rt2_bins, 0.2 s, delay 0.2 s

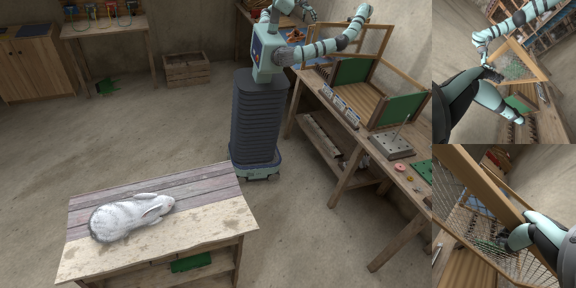R 564 18 456, 3 -2 -100, 32 95 -1, 0, tips 13 31 103, 17 40 105, 3 41 103. L 358 258 464, 16 -30 -94, -47 81 -34, 81, tips 13 10 103, 18 -89 104, 3 -89 105. Base. Camera -571 -1689 1241, 9 70 -71, 99 -13 0

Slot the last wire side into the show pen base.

0 127 108 127 134 122 101 255 128 128 128 128 128 128 128 128 128 128 128 128 128 128 128 0 128 128 128 128 128 128 128 128 128 128 128 128
